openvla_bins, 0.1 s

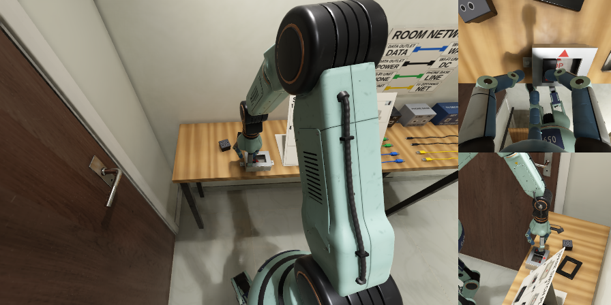R 76 24 795, 0 60 80, 89 36 -27, 40, tips 0 -28 146, 24 14 146, -24 14 146. Base. Camera 712, 0 -61 -79

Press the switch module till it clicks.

128 130 130 128 128 128 72 128 128 128 128 128 128 128 128 128 128 128 128
